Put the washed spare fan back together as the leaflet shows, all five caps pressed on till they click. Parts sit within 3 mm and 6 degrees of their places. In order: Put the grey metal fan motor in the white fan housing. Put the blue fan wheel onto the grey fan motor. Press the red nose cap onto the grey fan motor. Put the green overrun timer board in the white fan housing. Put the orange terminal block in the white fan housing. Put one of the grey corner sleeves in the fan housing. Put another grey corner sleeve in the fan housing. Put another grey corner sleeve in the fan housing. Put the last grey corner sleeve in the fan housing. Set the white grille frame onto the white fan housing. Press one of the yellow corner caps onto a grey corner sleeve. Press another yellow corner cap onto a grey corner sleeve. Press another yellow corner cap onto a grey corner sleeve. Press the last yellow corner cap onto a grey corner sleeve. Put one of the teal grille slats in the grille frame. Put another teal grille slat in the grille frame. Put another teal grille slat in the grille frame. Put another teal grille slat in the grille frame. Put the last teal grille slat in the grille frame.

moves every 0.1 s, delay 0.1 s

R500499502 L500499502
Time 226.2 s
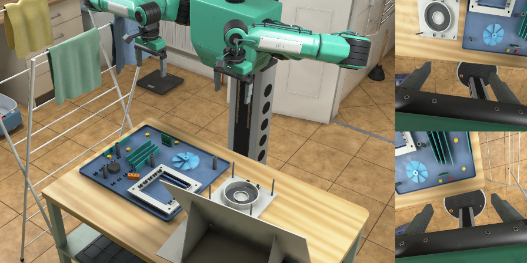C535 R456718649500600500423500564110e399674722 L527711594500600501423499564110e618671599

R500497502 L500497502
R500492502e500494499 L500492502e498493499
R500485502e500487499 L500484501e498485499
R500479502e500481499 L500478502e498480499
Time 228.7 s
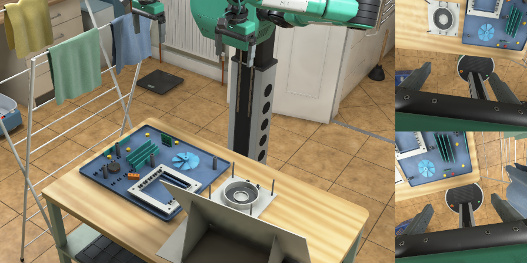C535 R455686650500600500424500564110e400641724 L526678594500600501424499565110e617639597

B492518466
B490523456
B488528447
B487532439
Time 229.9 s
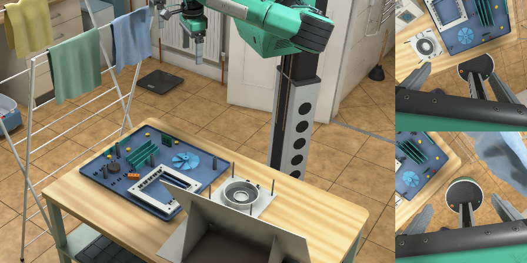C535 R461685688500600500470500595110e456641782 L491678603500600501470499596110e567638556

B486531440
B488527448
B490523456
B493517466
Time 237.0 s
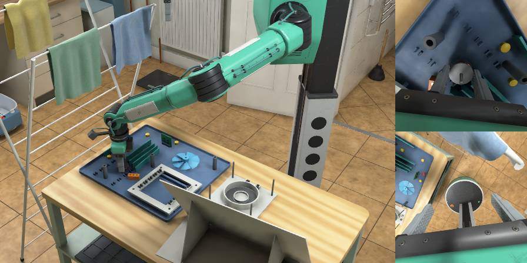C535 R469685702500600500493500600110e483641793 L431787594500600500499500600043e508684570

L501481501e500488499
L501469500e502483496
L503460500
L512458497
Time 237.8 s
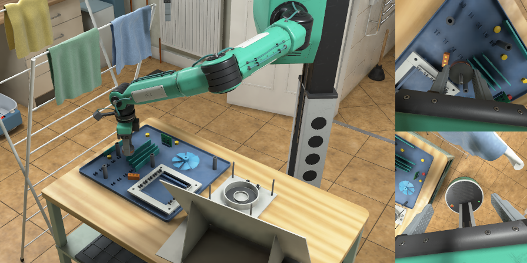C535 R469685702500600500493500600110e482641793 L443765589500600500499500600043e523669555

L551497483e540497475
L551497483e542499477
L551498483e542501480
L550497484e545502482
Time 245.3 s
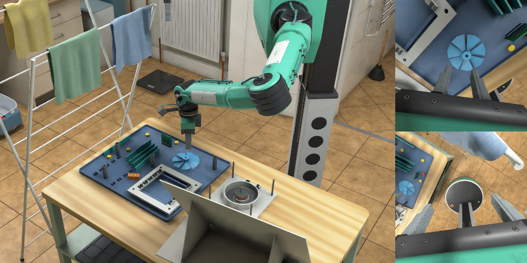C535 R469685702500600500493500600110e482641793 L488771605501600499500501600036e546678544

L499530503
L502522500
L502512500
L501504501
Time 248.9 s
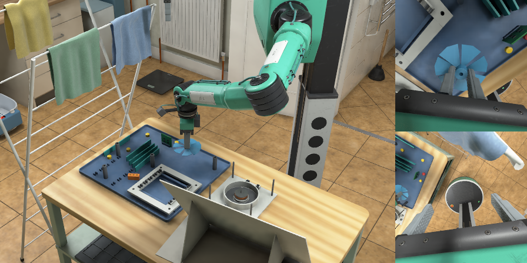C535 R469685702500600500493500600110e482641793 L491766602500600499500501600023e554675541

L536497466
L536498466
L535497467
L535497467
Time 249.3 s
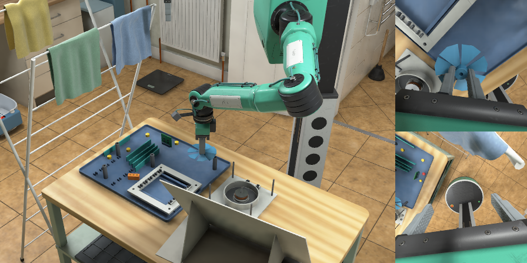C535 R469685702500600500493500600110e482641793 L507765587500600500500500600023e579673537

L535497466
L535497466e553496506
L535497466e550497508
L535497466e549496510
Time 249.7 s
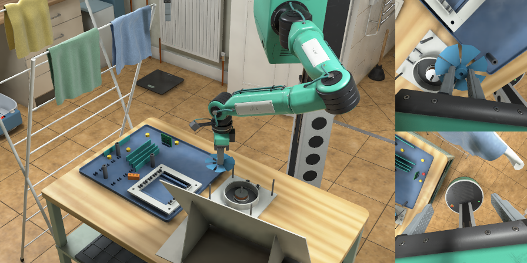C535 R469686702500600500493500600110e482642793 L522764572500600500500500600023e603671539

L533498469e542496512
L529500473e535495511
L518505482e517498506
L509509492
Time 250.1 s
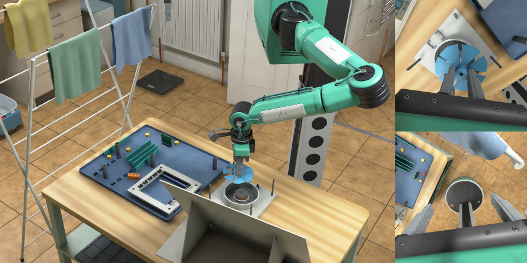C535 R469685702500600500493500600110e482641793 L536764559500600500499500600023e618670544

L503507498
hold
hold
hold
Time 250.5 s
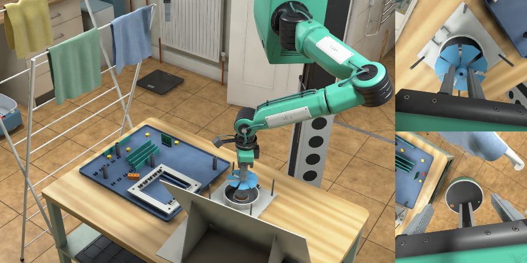C535 R469686702500600500493500600110e482642793 L537767558500600500500500600023e618670544

hold
hold
L500500501
L500502501
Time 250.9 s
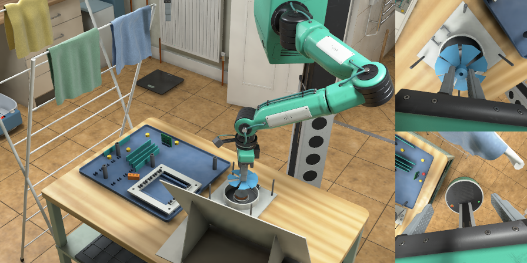C535 R469685702500600500493500600110e482641793 L537767558500600500500500600023e618670544

L501503501
L501504501
L501504502
L501504502
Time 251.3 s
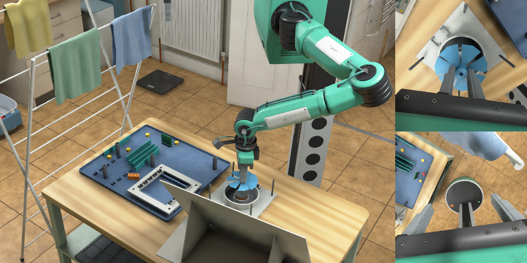C535 R469685702500600500493500600110e482641793 L537769558500600500500500600023e617670543

L501504501
L501504501
L501504501500500500500
L501504501
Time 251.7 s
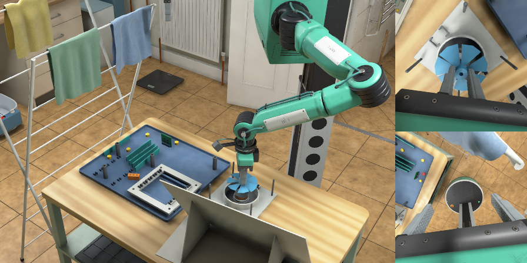C535 R469685702500600500493500600110e482641793 L537771558501600500500500600023e615670543

L501504501
L501504501
L501504501
L501504501
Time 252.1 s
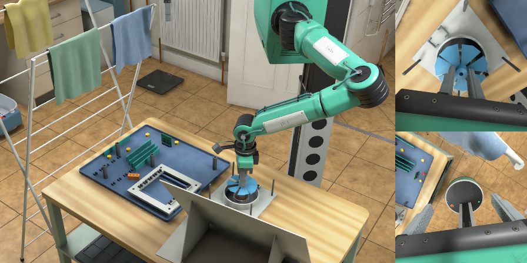C535 R469685702500600500493500600110e482641793 L537774558501600500500500600023e614670542

L501504501
L501504501
L501504501
L501504501
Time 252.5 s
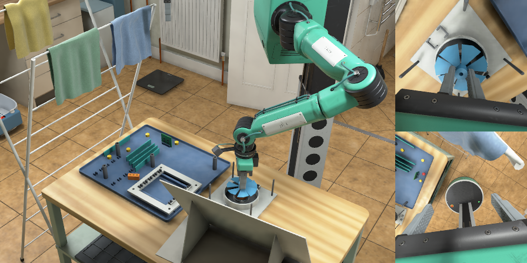C535 R469685702500600500493500600110e482641793 L537776558501600500500500600023e612670542

L501504501
L501504501
L501504501
L501504501
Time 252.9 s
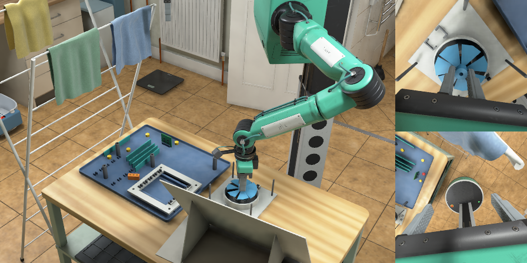C535 R469685702500600500493500600110e482641793 L537778558501600500500500600023e610670541

L500504501500500500500
L500504501
L501504501
L501504501
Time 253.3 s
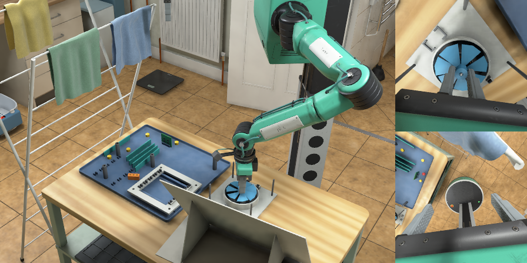C535 R469685702500600500493500600110e482641793 L537781558501600500500500600023e608670541

L501502501
L501499501
hold
hold
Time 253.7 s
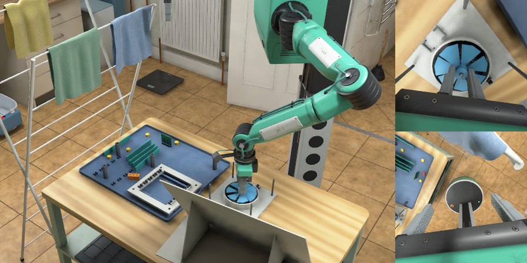C535 R469685702500600500493500600110e482642793 L537781558501600500500500600023e608670541

hold
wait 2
L501499501500500500510
L501499501500500500509
hold
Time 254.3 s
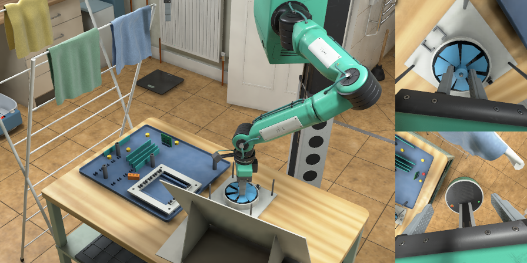C535 R469685702500600500493500600110e482641793 L537781558501600500500500600032e608670541

hold
L501498501
L501492501
L501484501
L501473501
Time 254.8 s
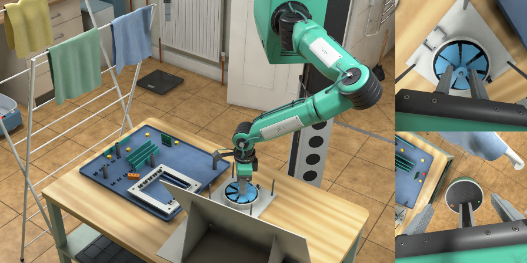C535 R469685702500600500493500600110e482641793 L537778558501600500500500600032e610669541

L500463502
L492466513500497500500
L481476526500492500500
L472488535500490500500
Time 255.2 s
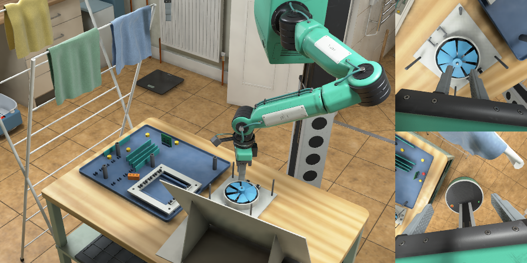C535 R470685702500600500493500600110e482641793 L533765563501600500494500600032e612669542

L469496539500489500495
L469500541500488500500
L470501542500488500500
L470500541500488500500
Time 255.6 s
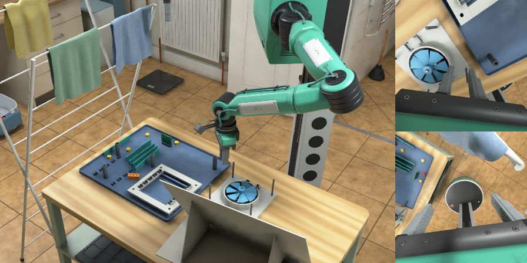C535 R469685702500600500493500600110e482641793 L518765580501600500476501597027e591672537

L470500541500488500500
L470500541500488500500e440506502
L469501541501488501500e440504507
L469500540501488501500
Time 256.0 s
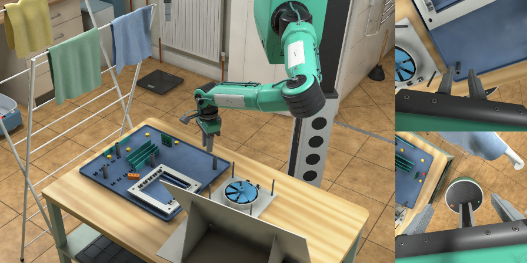C535 R469685702500600500493500600110e482641793 L504765598501600500459501591027e565675538

L470500541500489500500
L470501541500489500500
L470501541500488500500
L469500541500488501500e448506525
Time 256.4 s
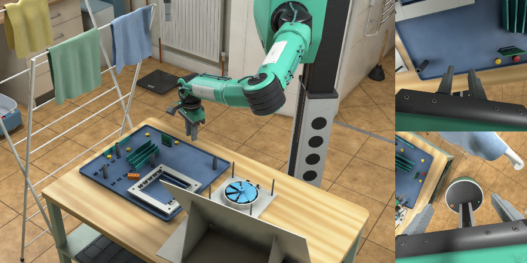C535 R469685702500600500493500600110e482641793 L489766616501600500443501582027e540678546

L469500541500488501500e451505527
L469500540500488500500e454505529
L470501540500489500500
L473507536500490501500
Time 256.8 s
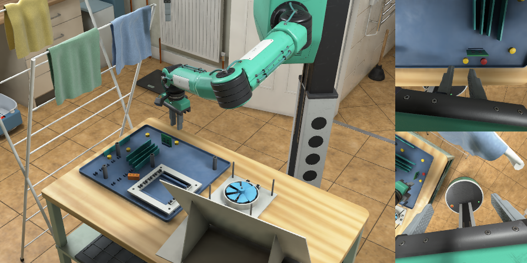C535 R469685702500600500493500600110e482641793 L475767633501600499429501570027e519681559

L478514530500491501500
L487517519501495501500
L496517507
L501510500
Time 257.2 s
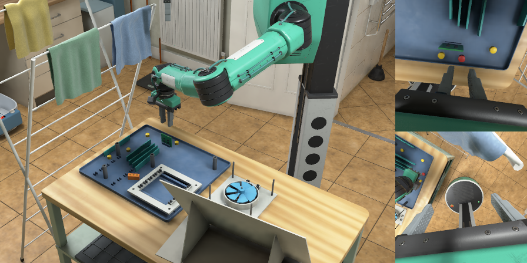C535 R469685703500600500493500600110e482641793 L468774642501600500423501564027e511686567

L502503500500500500500
hold
hold
L500509500
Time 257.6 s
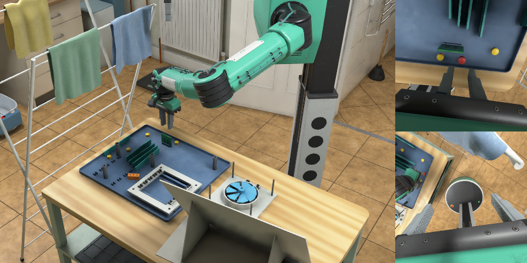C535 R469685702500600500493500600110e482641793 L468775642501600500423501564027e511687567

L499519500499500501500e496508506
L500525500e495510508
L500526501e497513507
L501521501e498512506
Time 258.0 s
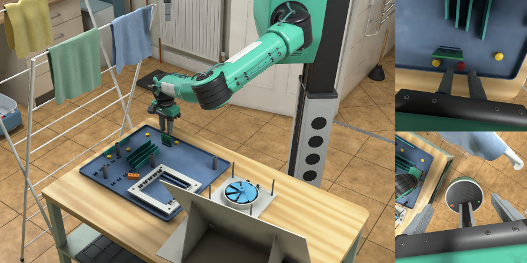C535 R469685702500600500493500600110e482641793 L468786642500600499423501564027e510691570

L501513501e499509504
L501505500e499503502
hold
hold
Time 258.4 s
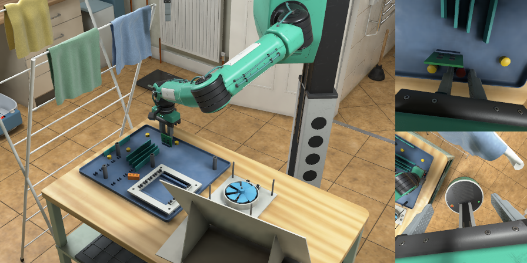C535 R469685702500600500493500600110e482641793 L468789642500600499423501564027e510693571

L501499501500500500482
hold
hold
hold
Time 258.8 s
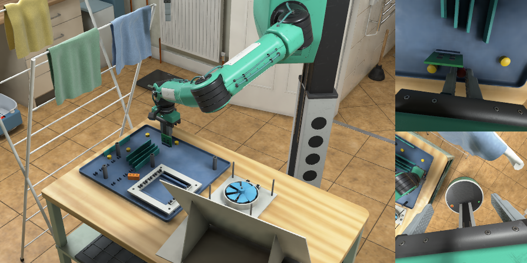C535 R469685702500600500493500600110e482641793 L468789642500600499423501564017e510693571

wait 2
L501492500
L501482500
L501471500
L503463499
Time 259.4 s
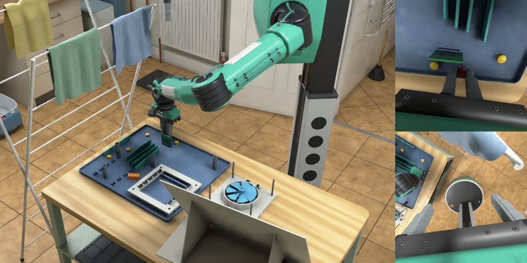C535 R469685702500600500493500600110e482641793 L468782641500600499423501564017e511690569

L508460493e508480487
L514463484e515478481
L523477473e526484474
L531491464e536493470
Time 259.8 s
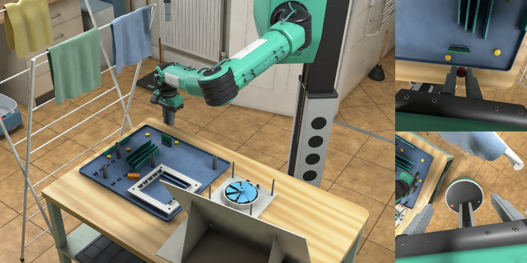C535 R469685703500600500493500600110e482641793 L474768635500600499423500564017e518682560

L533498460e541496470
L533499460e543494472
L533498461e545494475
L533498462e547492477
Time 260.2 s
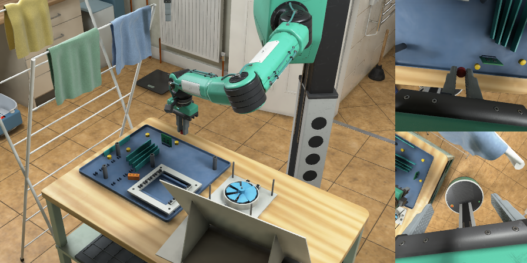C535 R469685702500600500493500600110e482641793 L488767617500600499423500564017e539679547

L533498462
L533498461
L533498461
L533497461
